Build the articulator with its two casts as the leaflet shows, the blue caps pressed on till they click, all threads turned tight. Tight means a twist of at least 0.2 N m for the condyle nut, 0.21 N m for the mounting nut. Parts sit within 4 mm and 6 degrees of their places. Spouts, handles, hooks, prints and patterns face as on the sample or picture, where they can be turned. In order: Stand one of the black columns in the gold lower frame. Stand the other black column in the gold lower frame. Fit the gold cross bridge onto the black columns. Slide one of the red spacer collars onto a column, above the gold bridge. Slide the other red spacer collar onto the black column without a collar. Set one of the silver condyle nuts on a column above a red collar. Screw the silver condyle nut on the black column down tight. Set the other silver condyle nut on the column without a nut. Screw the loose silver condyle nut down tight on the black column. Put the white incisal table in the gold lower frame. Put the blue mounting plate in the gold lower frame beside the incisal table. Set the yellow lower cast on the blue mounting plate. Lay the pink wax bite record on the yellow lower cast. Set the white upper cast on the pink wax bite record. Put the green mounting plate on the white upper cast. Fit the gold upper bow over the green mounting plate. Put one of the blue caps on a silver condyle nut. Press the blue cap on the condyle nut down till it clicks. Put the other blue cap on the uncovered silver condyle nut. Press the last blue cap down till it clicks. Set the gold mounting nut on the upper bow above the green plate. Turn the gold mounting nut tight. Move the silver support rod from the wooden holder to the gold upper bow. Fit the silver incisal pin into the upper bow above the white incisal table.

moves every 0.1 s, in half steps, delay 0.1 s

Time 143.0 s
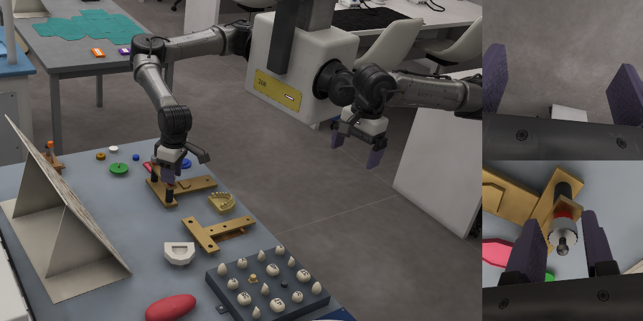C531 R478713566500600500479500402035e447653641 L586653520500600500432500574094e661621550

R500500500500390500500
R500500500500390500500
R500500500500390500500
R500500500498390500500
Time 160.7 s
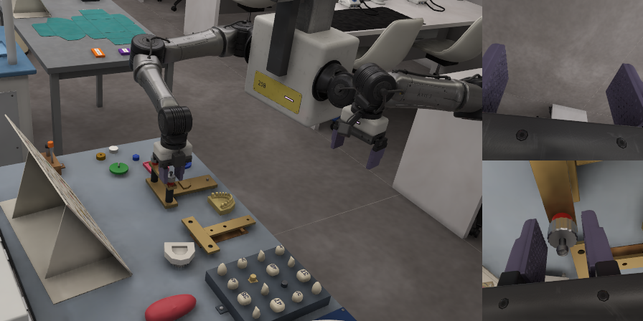C531 R478714566500600500580500560035e447654641 L586653520500600500432500574094e661621550

R500500500500384500500e500494500
R500500500500384500500
R500498500500382500500
R500500500500382500500
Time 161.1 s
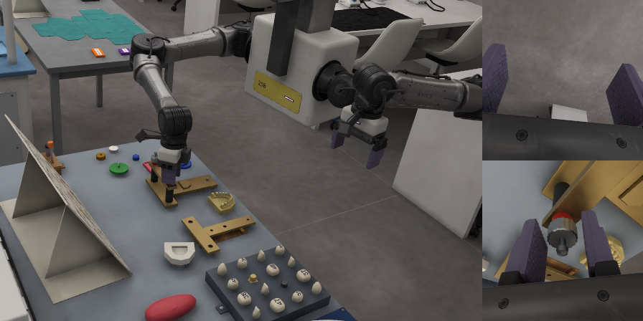C531 R478714566500600500510500600035e447653641 L586653520500600500432500574094e661621550

R500500500500390500500
R500500500500402500500
R500500500500428500500
R500500500500464500500
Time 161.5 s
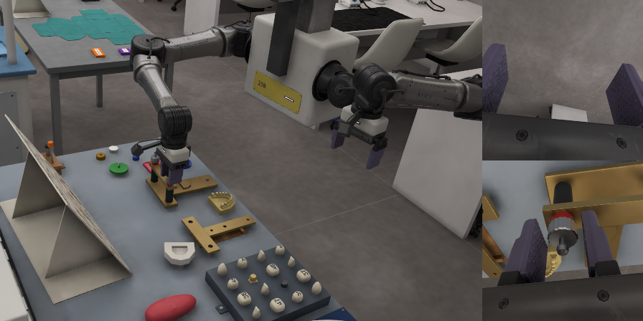C531 R478713566500600500437500578035e447654641 L586653520500600500432500574094e661621550

hold
hold
R500500500500500500465
hold
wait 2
